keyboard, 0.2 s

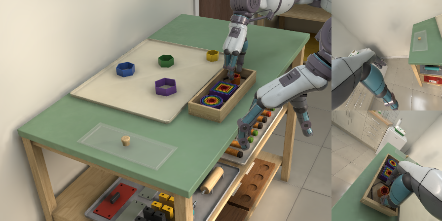R 204 782 1441, 0 100 0, -54 0 -84, 27, tips 21 25 153, 22 90 155, 9 55 84. L 203 586 787, 0 100 0, 99 0 13, 119, tips 22 14 152, 30 -130 154, 6 -130 154. Base. Camera 843, -3 54 84, 100 6 0

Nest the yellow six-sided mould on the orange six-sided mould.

R> a5 r27 w17 e2 z2 thumb 0 -3 0 index 0 4 0 middle 0 -1 5
